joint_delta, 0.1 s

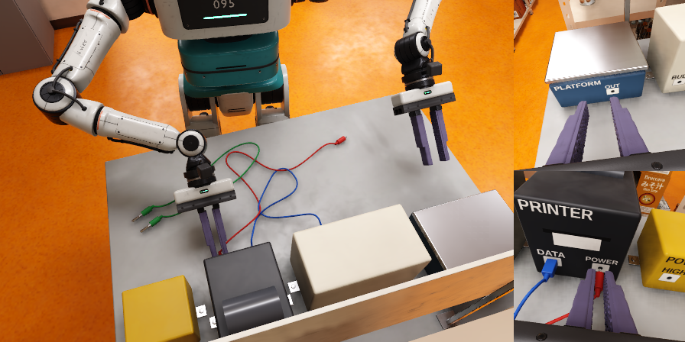R joints 76 29 -99 101 -162 62 86, 626 -64 852, 81 14 -58, 17 -99 0, 12. L joints 104 103 -116 131 35 -46 -120, 472 454 927, 79 14 -60, 17 -99 0, 32. Torso joints 320. Base. Camera 945 11 1650, -56 3 -83, 10 99 -3

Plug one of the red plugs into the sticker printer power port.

R500490503474503486491488 L500498499498500501500500 B500500500
